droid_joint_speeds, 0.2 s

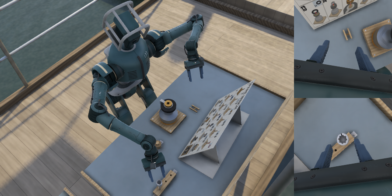R joints 110 40 -124 68 -92 57 53, 664 -370 140, 46 -19 -87, -38 -92 0, 54. L joints 120 77 -102 136 -90 73 35, 389 235 209, 45 -21 -87, -44 -90 -1, 65. Torso joints 371. Base. Camera 1083 -711 1458, -50 39 -78, 67 74 -7

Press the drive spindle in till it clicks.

[-0.23, -0.12, 0.02, -0.29, 0.01, -0.14, -0.10, 0.51, 0.01, 0.01, 0.00, 0.01, 0.00, 0.01, 0.00, 0.41, 0.000, 0.000, 0.000, 0.00]
